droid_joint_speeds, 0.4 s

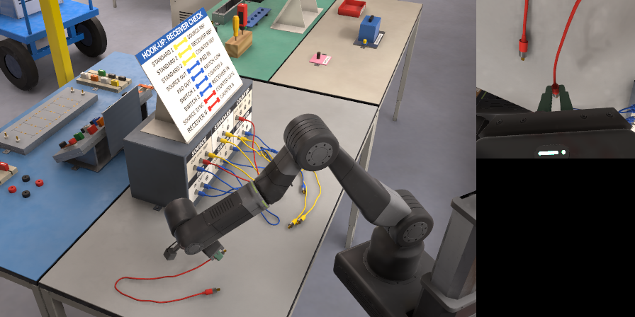R joints -80 51 69 -11 85 159, 252 480 70, 11 -44 -89, 97 24 0, 14. Torso joints 452. Camera -656 863 1136, 72 -36 -60, -44 -90 0

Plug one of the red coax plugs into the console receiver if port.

[0.22, -0.45, 0.71, -0.34, -0.42, -0.62, 1.00, 0.000]
